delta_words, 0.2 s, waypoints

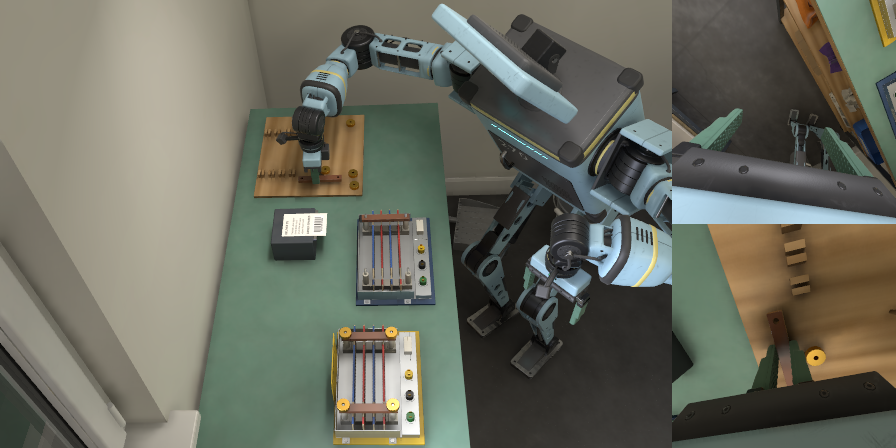R -157 1411 1389, 0 100 0, 2 0 100, 17. L 365 1244 828, 0 100 1, -65 0 76, 110. Base. Camera 1445, -5 76 65, 100 7 0

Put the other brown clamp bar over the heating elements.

R right 2 up 31 near 4 tipaway 0 close 17 L right 0 B500500500
